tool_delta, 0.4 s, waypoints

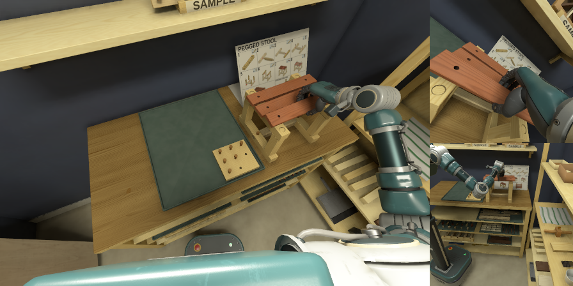R 333 484 451, -8 97 23, -38 -25 89, 46, tips 15 16 124, 21 77 125, 4 78 125, -13 79 121, -27 74 109. Base. Head -4 59. Camera 1584, 0 86 51, 100 0 0

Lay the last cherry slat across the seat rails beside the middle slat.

R500500505500499502485t501532491i500483496m501490498r500496499l500500500 B500500500
